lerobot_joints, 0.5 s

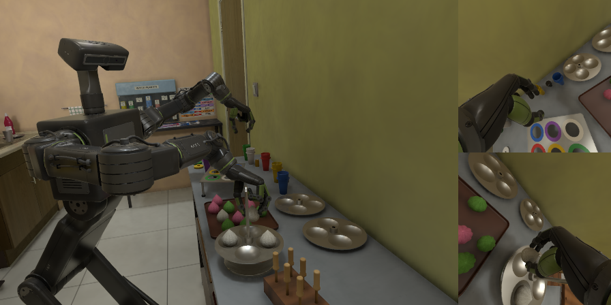R joints 92 25 -96 106 50 -80 60, 519 -54 111, 10 -26 -96, 94 34 0, 29, tips 15 25 124, 24 70 125, 6 68 125, -10 40 63, -21 39 57. L joints 132 77 -106 122 78 -89 62, 423 353 268, 0 -1 -100, -94 -33 1, 35, tips 15 -22 124, 24 -71 125, 6 -72 126, -10 -41 66, -21 -39 59. Torso joints 411. Base. Camera 645 -784 479, -23 94 -25, 97 22 -7
{"right_j1.pos": 92.4, "right_j2.pos": 25.5, "right_j3.pos": -95.7, "right_j4.pos": 105.8, "right_j5.pos": 50.5, "right_j6.pos": -80.0, "right_j7.pos": 60.3, "right_grip.pos": 31, "right_thumb_x.pos": 15.4, "right_thumb_y.pos": 24.7, "right_thumb_z.pos": 124.5, "right_index_x.pos": 24.0, "right_index_y.pos": 69.9, "right_index_z.pos": 125.4, "right_middle_x.pos": 6.3, "right_middle_y.pos": 68.1, "right_middle_z.pos": 125.1, "right_ring_x.pos": -10.0, "right_ring_y.pos": 40.5, "right_ring_z.pos": 62.6, "right_little_x.pos": -21.4, "right_little_y.pos": 39.4, "right_little_z.pos": 56.8, "left_j1.pos": 132.1, "left_j2.pos": 76.7, "left_j3.pos": -106.2, "left_j4.pos": 121.6, "left_j5.pos": 78.4, "left_j6.pos": -88.9, "left_j7.pos": 61.6, "left_grip.pos": 36, "left_thumb_x.pos": 15.0, "left_thumb_y.pos": -21.8, "left_thumb_z.pos": 124.5, "left_index_x.pos": 24.2, "left_index_y.pos": -71.5, "left_index_z.pos": 125.4, "left_middle_x.pos": 6.2, "left_middle_y.pos": -71.6, "left_middle_z.pos": 125.5, "left_ring_x.pos": -10.1, "left_ring_y.pos": -40.5, "left_ring_z.pos": 66.1, "left_little_x.pos": -21.1, "left_little_y.pos": -39.5, "left_little_z.pos": 59.5, "t1.pos": 410.9, "forward.pos": 0.0, "left.pos": 0.0, "turn_left.pos": 0.0}

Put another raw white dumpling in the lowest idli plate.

{"right_j1.pos": 91.3, "right_j2.pos": 29.1, "right_j3.pos": -96.4, "right_j4.pos": 108.7, "right_j5.pos": 49.2, "right_j6.pos": -79.3, "right_j7.pos": 60.1, "right_grip.pos": 15, "right_thumb_x.pos": 16.6, "right_thumb_y.pos": 27.7, "right_thumb_z.pos": 123.6, "right_index_x.pos": 23.6, "right_index_y.pos": 68.1, "right_index_z.pos": 124.6, "right_middle_x.pos": 6.3, "right_middle_y.pos": 67.0, "right_middle_z.pos": 124.8, "right_ring_x.pos": -10.5, "right_ring_y.pos": 40.5, "right_ring_z.pos": 62.0, "right_little_x.pos": -21.1, "right_little_y.pos": 39.3, "right_little_z.pos": 56.7, "left_j1.pos": 132.1, "left_j2.pos": 76.6, "left_j3.pos": -106.2, "left_j4.pos": 121.5, "left_j5.pos": 78.4, "left_j6.pos": -89.0, "left_j7.pos": 61.6, "left_grip.pos": 36, "left_thumb_x.pos": 15.5, "left_thumb_y.pos": -21.8, "left_thumb_z.pos": 124.5, "left_index_x.pos": 24.2, "left_index_y.pos": -71.5, "left_index_z.pos": 125.3, "left_middle_x.pos": 6.1, "left_middle_y.pos": -71.3, "left_middle_z.pos": 125.6, "left_ring_x.pos": -10.1, "left_ring_y.pos": -40.6, "left_ring_z.pos": 65.6, "left_little_x.pos": -21.4, "left_little_y.pos": -39.5, "left_little_z.pos": 58.8, "t1.pos": 410.9, "forward.pos": 0.0, "left.pos": -0.1, "turn_left.pos": 0.0}
